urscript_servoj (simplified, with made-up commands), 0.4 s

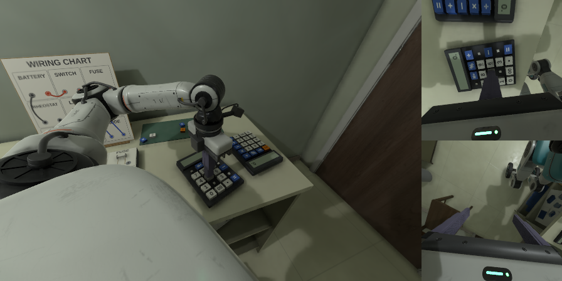R joints 12 128 16 99 -46 108 -163, 300 -410 325, 0 0 -100, 0 100 0, 128. L joints 66 74 -58 133 -89 101 53, 324 297 48, 0 0 -100, -7 -100 0, 0. Torso joints 257. Base. Head 49 40. Camera 126 64 436, 51 57 -64, 75 -66 0
right: servoj([0.2101, 2.2410, 0.2719, 1.7256, -0.7994, 1.8837, -2.8364])
right: rq_move(0)
left: servoj([1.1574, 1.2865, -1.0188, 2.3176, -1.5485, 1.7634, 0.9322])
left: rq_move(255)
set_torso([0.257])
set_base([0.000, 0.000, 0.0000])
set_head([0.8492, 0.6991])

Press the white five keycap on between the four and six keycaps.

right: servoj([0.2039, 2.2445, 0.2746, 1.7235, -0.7978, 1.8816, -2.8364])
left: servoj([1.1219, 1.2918, -1.0391, 2.3151, -1.5903, 1.7275, 0.9201])
set_base([0.000, 0.000, -0.0003])
